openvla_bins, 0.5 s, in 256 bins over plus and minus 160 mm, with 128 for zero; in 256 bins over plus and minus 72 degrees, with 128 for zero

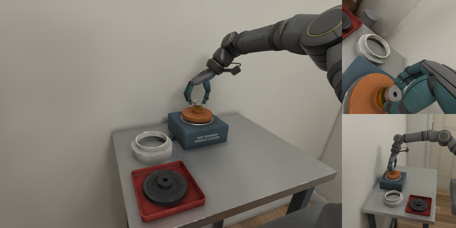R 94 -46 682, -1 90 44, -100 1 -6, 34, tips 13 15 105, 18 63 105, 3 63 106. Base. Camera 374, 2 -91 -41

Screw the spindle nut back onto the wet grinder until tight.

129 129 127 141 99 121 110 128 128 128 128 128 128 128 129 128 128 128 128
